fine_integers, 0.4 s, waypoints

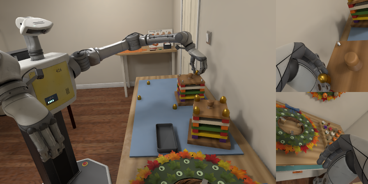R 544 -341 261, 0 0 -100, 98 -17 0, 30, tips 15 28 134, 25 73 135, 7 74 135, -11 74 132. L 730 577 172, 0 0 -100, -95 31 0, 18, tips 16 -33 134, 25 -67 135, 7 -69 135, -11 -63 132. Base. Camera 928 -536 558, -46 79 -42, 88 47 -8
54384,-34063,26053,24042,20157,-13,2967,1481,2759,13381,2489,7331,13550,661,7362,13547,-1144,7430,13161,73026,57748,17199,-18420,25438,57,1827,1573,-3331,13396,2503,-6700,13502,655,-6857,13513,-1150,-6298,13161,0,0,0

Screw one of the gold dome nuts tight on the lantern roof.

54405,-34057,26045,24049,20163,-25,2999,1467,2770,13380,2488,7322,13550,658,7366,13544,-1141,7434,13158,73137,57610,17268,-13164,28529,-48,1660,1567,-3297,13403,2502,-6690,13504,657,-6840,13515,-1153,-6372,13163,-9,2,6
